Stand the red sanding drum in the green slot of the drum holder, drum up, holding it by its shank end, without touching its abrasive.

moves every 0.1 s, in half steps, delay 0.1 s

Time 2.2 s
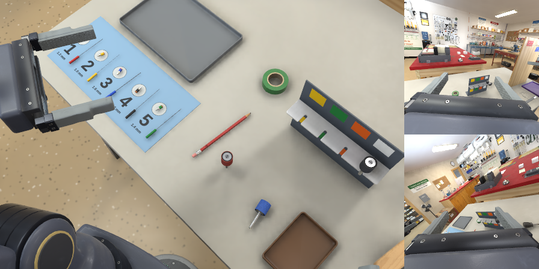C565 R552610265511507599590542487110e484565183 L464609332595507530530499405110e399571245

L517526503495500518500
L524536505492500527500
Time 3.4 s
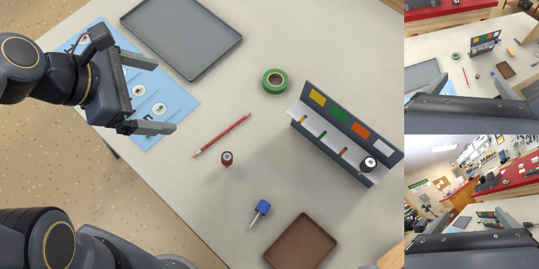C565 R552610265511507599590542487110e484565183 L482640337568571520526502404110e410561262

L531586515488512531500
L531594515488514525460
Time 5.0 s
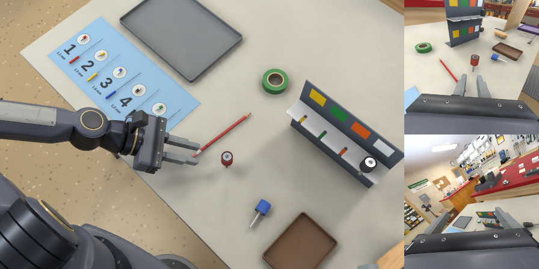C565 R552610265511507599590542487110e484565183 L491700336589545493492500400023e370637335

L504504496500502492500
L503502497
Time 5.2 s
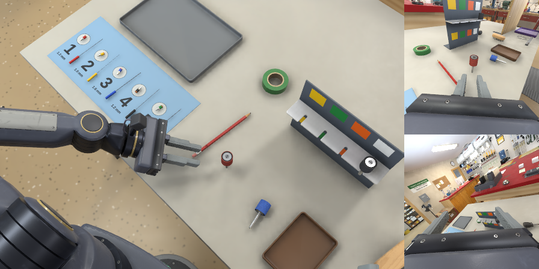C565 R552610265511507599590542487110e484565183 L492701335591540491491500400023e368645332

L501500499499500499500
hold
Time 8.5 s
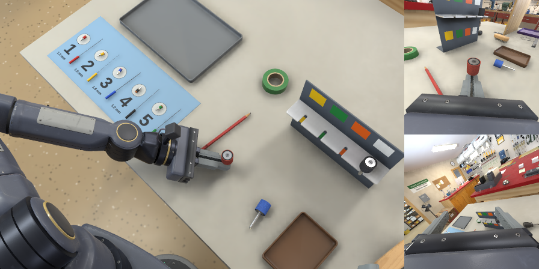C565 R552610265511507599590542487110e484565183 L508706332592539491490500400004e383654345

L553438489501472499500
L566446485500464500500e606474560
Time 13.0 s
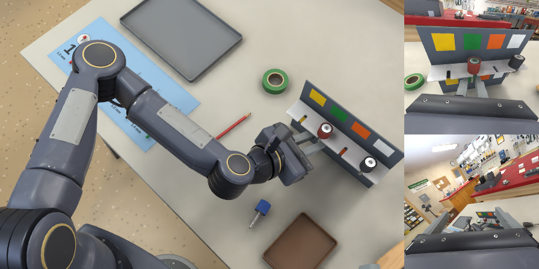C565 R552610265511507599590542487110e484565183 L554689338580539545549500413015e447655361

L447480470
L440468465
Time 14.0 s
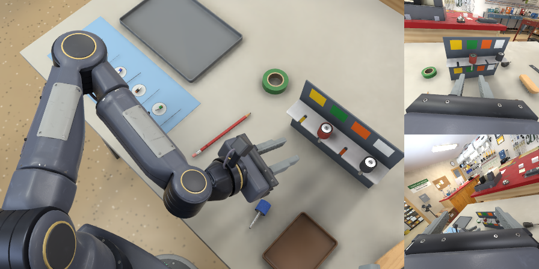C565 R552610265511507599590542487110e484565183 L536679329580539545549500413031e440650362

hold
hold
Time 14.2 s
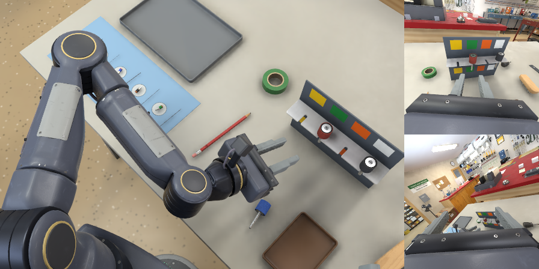C565 R552610265511507599590542487110e484565183 L536679329580539545549500413031e440650362

hold
hold
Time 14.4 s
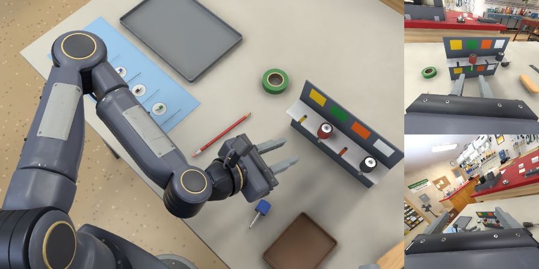C565 R552610265511507599590542487110e484565183 L536679329580539545549500413031e440650362

hold
hold
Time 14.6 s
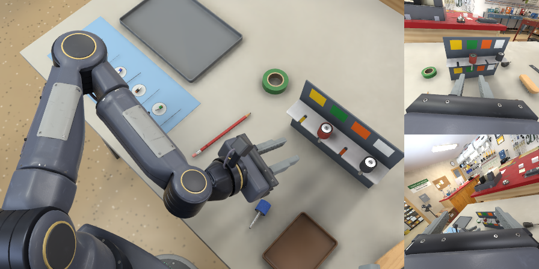C565 R552610265511507599590542487110e484565183 L536679329580539545549500413031e440650362

done
